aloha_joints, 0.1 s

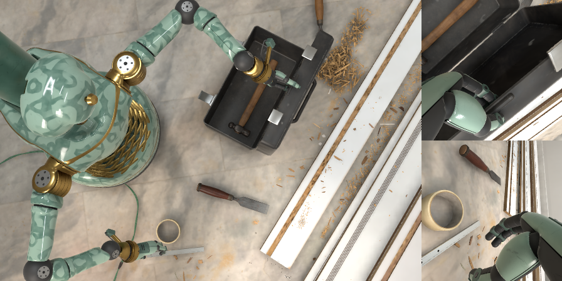R joints 111 65 29 118 20 25 -139, 389 -250 147, 27 -32 -91, 63 77 -8, 44, tips 13 11 104, 20 68 106, 5 67 105. L joints 95 84 83 100 60 45 41, 492 426 332, 98 21 -5, 5 1 100, 1, tips 13 -33 103, 20 -46 106, 5 -47 105. Torso joints 7. Camera 458 14 1644, -7 10 -99, 84 54 -1
[1.665, 1.471, 1.448, 1.744, 1.044, 0.794, 0.713, 0.01, 0.013, -0.033, 0.103, 0.020, -0.046, 0.106, 0.005, -0.047, 0.105, 1.932, 1.133, 0.506, 2.061, 0.346, 0.442, -2.427, 0.55, 0.013, 0.011, 0.104, 0.020, 0.068, 0.106, 0.005, 0.067, 0.105, 0.007]

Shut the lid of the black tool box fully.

[1.631, 1.656, 1.420, 1.941, 0.923, 0.699, 0.784, 0.00, 0.014, -0.041, 0.100, 0.018, -0.038, 0.102, 0.005, -0.039, 0.101, 1.886, 1.130, 0.533, 2.045, 0.316, 0.442, -2.407, 0.56, 0.013, 0.010, 0.104, 0.020, 0.068, 0.106, 0.005, 0.068, 0.105, 0.013]
